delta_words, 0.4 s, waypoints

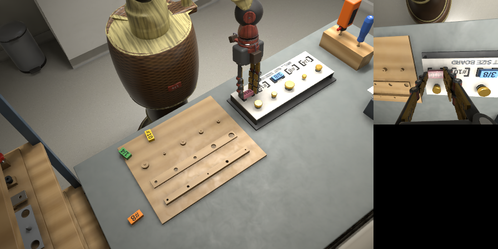R 138 814 716, 3 97 -22, 84 10 53, 43. Base. Camera 891, -8 81 58, 100 9 0

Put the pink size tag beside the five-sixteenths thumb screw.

R right 1 down 1 away 4 tipaway 1 close 9 B500500500
